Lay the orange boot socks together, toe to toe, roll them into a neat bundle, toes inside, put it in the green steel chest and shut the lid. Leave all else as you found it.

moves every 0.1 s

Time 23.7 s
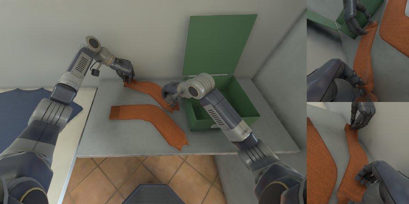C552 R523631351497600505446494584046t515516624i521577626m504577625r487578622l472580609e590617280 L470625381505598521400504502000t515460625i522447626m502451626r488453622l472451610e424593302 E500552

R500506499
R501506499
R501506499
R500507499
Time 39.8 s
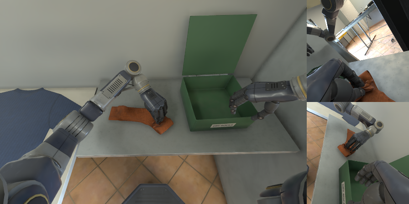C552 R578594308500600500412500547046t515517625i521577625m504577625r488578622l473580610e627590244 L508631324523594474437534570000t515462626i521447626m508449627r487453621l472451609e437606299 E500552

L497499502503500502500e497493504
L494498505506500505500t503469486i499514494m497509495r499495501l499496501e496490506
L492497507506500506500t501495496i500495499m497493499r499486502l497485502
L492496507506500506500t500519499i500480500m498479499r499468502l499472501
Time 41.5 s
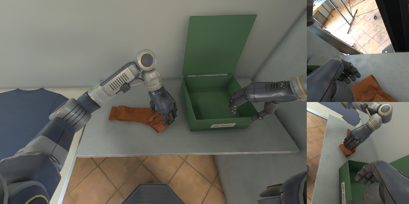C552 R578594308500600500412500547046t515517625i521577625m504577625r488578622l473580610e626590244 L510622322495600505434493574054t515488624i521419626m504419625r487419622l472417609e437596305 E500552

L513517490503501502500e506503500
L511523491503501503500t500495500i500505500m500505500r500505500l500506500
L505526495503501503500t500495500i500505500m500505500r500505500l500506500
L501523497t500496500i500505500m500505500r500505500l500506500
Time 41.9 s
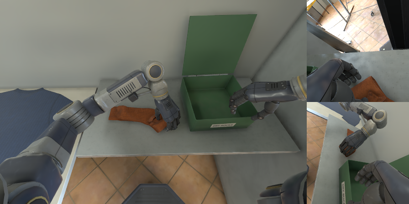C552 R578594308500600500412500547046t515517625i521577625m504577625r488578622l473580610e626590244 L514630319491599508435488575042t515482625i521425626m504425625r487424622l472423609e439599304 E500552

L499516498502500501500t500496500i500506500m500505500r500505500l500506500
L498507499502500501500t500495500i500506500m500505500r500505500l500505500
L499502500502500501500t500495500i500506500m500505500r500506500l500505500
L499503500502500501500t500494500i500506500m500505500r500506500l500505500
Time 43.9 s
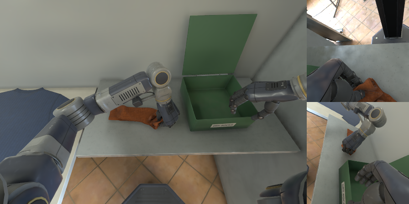C552 R578594308500600500412500547046t515517625i521577625m504577625r488578622l473580610e627590244 L512631321481596521436472571002t514465625i521448626m504447626r487453621l472451609e439596306 E500552

L495492503486499488500t505463482
L494493503487499488500
L494494503487499488500
L494495504487498488500
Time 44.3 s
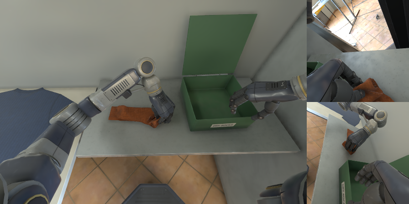C552 R578594308500600500412500547046t515517625i521577625m504577625r488578622l473580610e627590244 L511628322500600501432499573002t515464625i521447626m504447626r487453621l472451609e436600303 E500552

L493496505487498488500
L492496505488498488500
L492497505488498488500
L492497505488498488500e498505495
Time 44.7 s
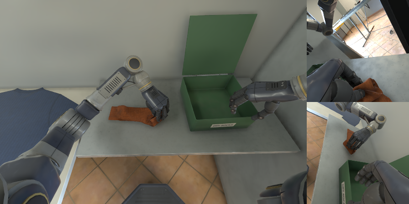C552 R578594308500600500412500547046t515517625i521577625m504577625r488578622l473580610e627590244 L509626323517597484432523569002t515464625i521447626m504447626r487453621l472451609e435604300 E500552

L492498505487498487500e498504496
L492498505487497487500
L492498505488497488500
L491499506488497488500
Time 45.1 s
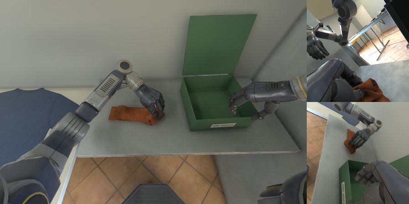C552 R578594308500600500412500547046t515517625i521577625m504577625r488578622l473580610e627590244 L506625326538586466437551558002t514463625i521447626m504447626r487452621l472451609e434607298 E500552

L489501507490496489500
L485504509496494496500
L483506511503493504500
L487506509508494510500
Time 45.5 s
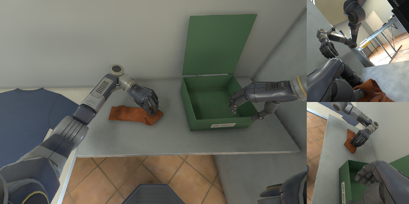C552 R578594308500600500412500547046t515517625i521577625m504577625r488578622l473580610e627590244 L502626329548579462438561549001t514463625i521447626m504446626r487452621l472451609e432608296 E500552

L492505505510496513500
L495504502509497513500
L497503501508498511500
L498501500505499506500
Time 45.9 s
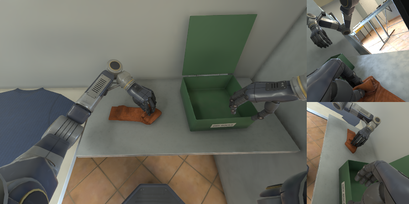C552 R578594308500600500412500547046t515517625i521577625m504577625r488578622l473580610e627590244 L498629332532592477424539552002t514463625i521447626m504447626r487452621l472451609e429607296 E500552

hold
L499500499
hold
hold
L498499500502500503500
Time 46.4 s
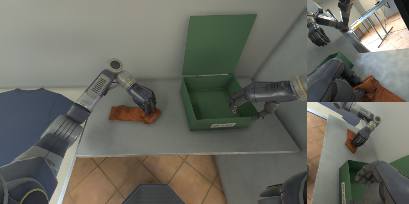C552 R578594308500600500412500547046t515517625i521577625m504577625r488578622l473580610e627590244 L498629333531593479424538553002t514464625i521447626m504447626r487452621l472451609e428607295 E500552

L495498502505500507500t504476490i499513495m500504497r500493502l498494502
L493497503507500510500t501500498i500491501m500489499r499482502l497480502
L493495504508500511500t501521500i500474500m500476500r498468501l499472501e494486507
L495486502508500511500t500527501i499476499m501480500r500477500l502474498
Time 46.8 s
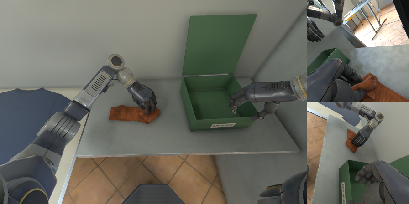C552 R578594308500600500412500547046t515517625i521577625m504577625r488578622l473580610e627590244 L495629334518598487420522556015t515467624i521437627m504435625r486434624l469432611e427603298 E500552

L499477499508501511500t500523500i499483498m501485500r502490498l503485498
L504480496508504511500t500509499i500492498m500492499r502494498l502493498
L508487495508507510500i500497499
L509493494507508508500t500499500m500498500r500496500
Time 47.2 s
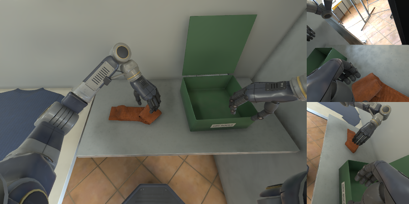C552 R578594308500600500412500547046t515517625i521577625m504577625r488578622l473580610e627590244 L496621334501600499421501562054t515488624i521419625m504419625r487420621l472417609e428596303 E500552

L507497495506507507500
L504499496503504504500
hold
hold
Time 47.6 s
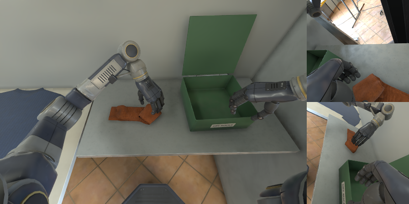C552 R578594308500600500412500547046t515517625i521577625m504577625r488578622l473580610e626590244 L498620333494600504426493566053t515487624i521419625m504419625r487419622l472417609e430593305 E500552

hold
hold
hold
L509508492503501502500t500494500i500505500m500505500r500505500l500507500
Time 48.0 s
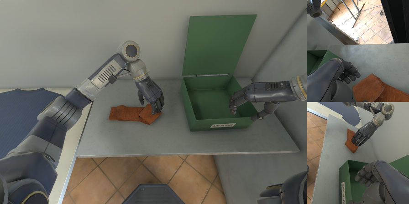C552 R578594308500600500412500547046t515517625i521577625m504577625r488578622l473580610e627590244 L498621333494600505426492566053t515487624i521419625m504419625r487419622l472417609e430593305 E500552

L517518486505501504500
L514525487505501505500i500505500m500505500r500505500l500506500e505507498
L506528493505500505500t500496500i500504500m500505500r500505500l500506500
L501524497504500504500t500496500i500504500m500505500r500505500l500506500
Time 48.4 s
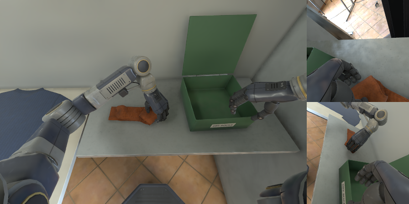C552 R578594308500600500412500547046t515517625i521577625m504577625r488578622l473580610e626590244 L503632329486598512427482566039t515481624i521426625m504426625r487426622l472426609e432597304 E500552

L500517498503500503500i500504500m500505500r500506500l500506500
L500508498502500502500t500496500i500504500m500505500r500506500l500505500
L500503498502500502500i500504500m500505500r500506500l500505500
L499503499502501502500t500499500i500504500m500505500r500506500l500505500
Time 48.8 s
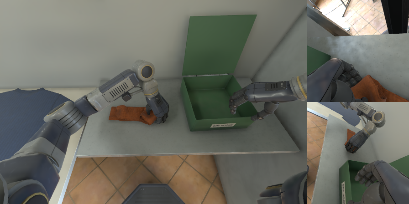C552 R578594308500600500412500547046t515517625i521577625m504577625r488578622l473580610e627590244 L504635329482597516428476565034t515481625i521431625m504432625r487433622l472433609e433598304 E500552

L499503500502501503500i500504500m500505500r500506500l500505500
L499503500503500503500t500499500i500504500m500505500r500506500l500505500
L498502500504499504500i500504501m500505500r500506500l500505500
L498502500505500506500i500503501m500505500r500506500l501505500
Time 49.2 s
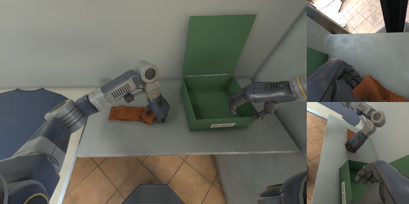C552 R578594308500600500412500547046t515517625i521577625m504577625r488578622l473580610e626590245 L503635329478595520430470564030t515482625i521435625m504438625r487440622l472439609e434596305 E500552

L499502499507500508500i500504500m500505500r500506500l501505500
L499502499510500510500i500505500m500505500r500506500l500505500
L499502499512500512500i500505500m500505500r500506500l500504500
L500502498513500513500i500504501m500505500r500506499l500505500
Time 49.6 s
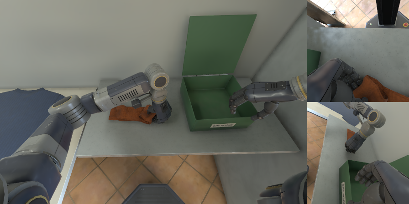C552 R578594308500600500412500547046t515517625i521577625m504577625r488578622l473580610e626590244 L503635329462585535437448558022t515481625i521443625m504445626r487448622l472445609e437593307 E500552

R499499499 L500501498512500512500i500504501m500505500r500506499l500505500
L498498499504499505500i501505500m500505500l500505500
L496496501497498496500i501506499m500505500r500502500
L495494502492498490500i500507499m500505500e486503496
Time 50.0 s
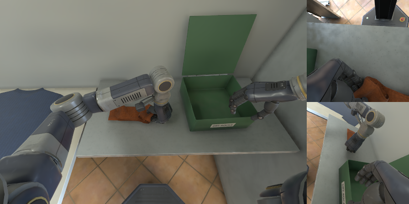C552 R578594308500600500412500547046t515517625i521577625m504577625r488578622l473580610e626590244 L503634330457582538439442554016t515481625i521449626m504450626r487453621l472451609e439592308 E500552

L495492501490498487500t500488499i499503499m500501499e484505495
L495491502489497486500t502474494i499509496m500504497e485508493
L495492502488496486500t504463488i498515493m501509495e487510492
L495493501489497486500t504463485i498516492m501511495e488510491
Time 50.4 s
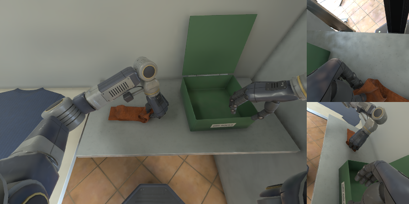C552 R578594308500600500412500547046t515517625i521577625m504577625r488578622l473580610e627590244 L502631330476595520426469559004t515472624i522453625m507453625r487453622l472451609e432594305 E500552

L494493501489497486500
L494493502489497486500t504464486i497518491
L494494502489496486500t504464485i497519490
L493495502490495486500
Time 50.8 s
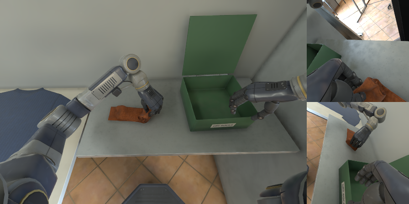C552 R578594308500600500412500547046t515517625i521577625m504577625r488578622l473580610e627590244 L500629330497600503418496558003t515470624i521450625m502453626r487453622l472451609e428600301 E500552

L492495502491495486500t504464485
L492496501491495486500
L492497501492494486500
L491497501492493485500
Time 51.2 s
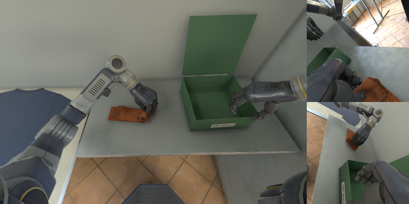C552 R578594308500600500412500547046t515517625i521577625m504577625r488578622l473580610e627590244 L498627331519598491416521549003t515469624i522449626m502452626r487453622l472451609e425606295 E500552

L491498502492493485500
L491498502493493485500
L491498501493493485500e495512486
L491499501492493486500
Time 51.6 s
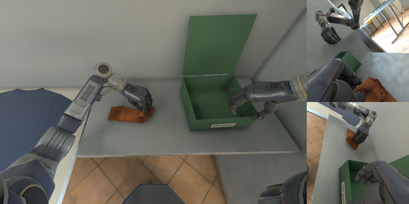C552 R578594308500600500412500547046t515517625i521577625m504577625r488578622l473580610e627590244 L495626332542589484419545537003t515468624i522449626m502451627r487453622l472451609e423612288 E500552

L491499501492493486500
L490499501493491486500
L489500501495489488500
L487502501497486493500
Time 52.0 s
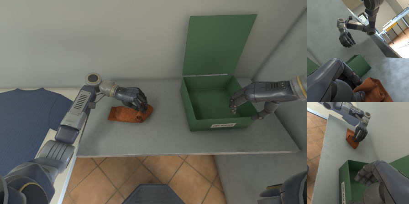C552 R578594308500600500412500547046t515517625i521577625m504577625r488578622l473580610e627590244 L491625333561578484425563520003t514468624i522449626m502451627r487453622l472451609e423619279 E500552

L487503501499485499500
L488503500500485505500
L490503500501486510500
L492503501501489513500
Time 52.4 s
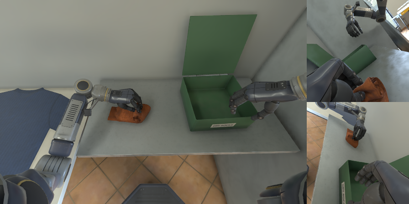C552 R578594308500600500412500547046t515517625i521577625m504577625r488578622l473580610e627590244 L487627334557582496418557504003t514468624i522449626m502451627r487453622l472451609e422624270 E500552

L494503501500491515500
L496502501500493514500e491495501
L497502500501494512500
L497501499500496507500
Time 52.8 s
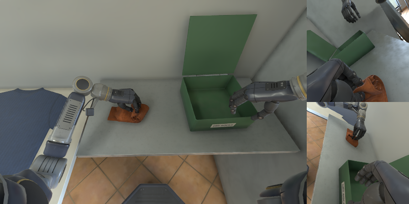C552 R578594308500600500412500547046t515517625i521577625m504577625r488578622l473580610e627590244 L484629335538592503408538494003t513469624i522450625m502451627r487453622l472451609e419623269 E500552

L499500499500499502500
hold
hold
hold
L495499499500500504500t505469488i497518492m503509495r500498500l500498501
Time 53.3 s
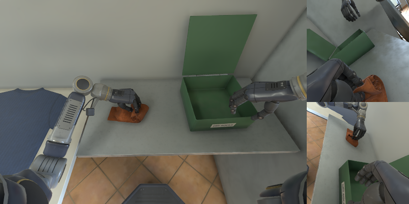C552 R578594308500600500412500547046t515517625i521577625m504577625r488578622l473580610e627590244 L484629335537593503408538493003t513469624i522450625m502451627r487453622l472451609e419623269 E500552

L491498498499500508500t503485495i499500499m501495498r500492501l497489502
L489498498499500510500t502508500i500478501m500476500r499474502l498476502
L489497499499500511500t502519501i500469501m500470499r499470500l501471499
L492489499500500513500t502523501i499472498m502476499r501477499
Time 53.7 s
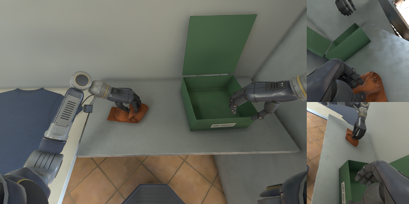C552 R578594308500600500412500547046t515517625i521577625m504577625r488578622l473580610e627590244 L479628334524597501403524493028t515475624i522433627m502430626r486430623l470429611e415619273 E500552

L496481498500501513500t500514500
L501480500500504512500t500504500i499496499r501496499l501495499
L506482501500508510500
L510489502500512508500t500499500
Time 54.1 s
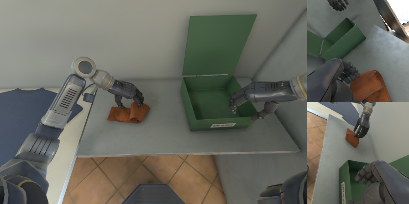C552 R578594308500600500412500547046t515517625i521577625m504577625r488578622l473580610e627590244 L479620335506600500400506499055t515488625i521419625m504419625r488419622l472417609e413609283 E500552

L511495502501515506500m500501500
L511498502501516505500
L511499502501515505500e509482520
L509499502501514505500
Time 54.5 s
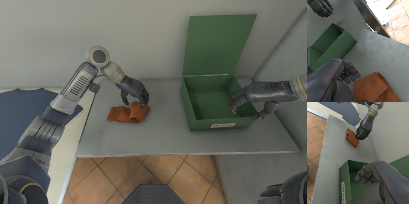C552 R578594308500600500412500547046t515517625i521577625m504577625r488578622l473580610e627590244 L483619336498600501402498520053t515487625i521419625m504419625r488419621l473417609e417601293 E500552

L507499501501511504500
L504500500500506502500
hold
L499499499
